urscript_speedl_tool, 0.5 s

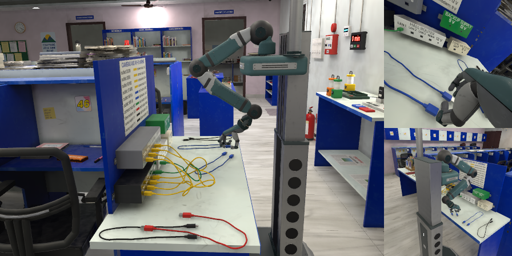R 172 509 1557, -14 97 -22, -85 0 52, 18, tips 17 24 106, 17 70 107, 6 44 74. Base. Camera 546, -1 24 97, 100 3 0

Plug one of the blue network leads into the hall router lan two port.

speedl(in_tool([-0.005, 0.039, 0.018, 0.00, -0.01, 0.07]), a=5)
rq_move(223)
set_thumb([0.002, 0.010, -0.002])
set_index([0.003, -0.010, -0.002])
set_middle([0.000, 0.000, -0.002])
set_base([0.000, 0.000, 0.000])
